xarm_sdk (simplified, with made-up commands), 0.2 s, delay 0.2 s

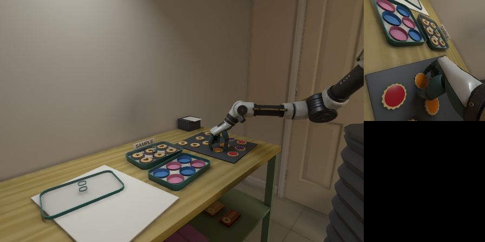R 458 -486 23, 0 0 -100, 99 13 0, 29, tips 15 16 124, 15 76 125, 6 44 67, -10 41 59, -22 40 53. Base. Camera 480 440 411, 16 -95 -26, -99 -16 -3
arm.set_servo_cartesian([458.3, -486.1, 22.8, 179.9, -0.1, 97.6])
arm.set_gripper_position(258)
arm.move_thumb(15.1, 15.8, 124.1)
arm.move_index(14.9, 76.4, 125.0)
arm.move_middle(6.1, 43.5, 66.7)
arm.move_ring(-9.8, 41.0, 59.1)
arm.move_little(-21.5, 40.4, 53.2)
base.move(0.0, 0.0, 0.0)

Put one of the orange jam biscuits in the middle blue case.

arm.set_servo_cartesian([459.5, -483.6, 47.2, 180.0, -0.1, 97.6])
arm.set_gripper_position(125)
arm.move_thumb(15.1, 21.9, 124.1)
arm.move_index(15.2, 71.0, 124.3)
arm.move_middle(6.1, 44.3, 66.1)
arm.move_ring(-10.6, 41.7, 58.9)
arm.move_little(-21.3, 40.4, 53.1)
base.move(-0.1, -0.1, 0.0)
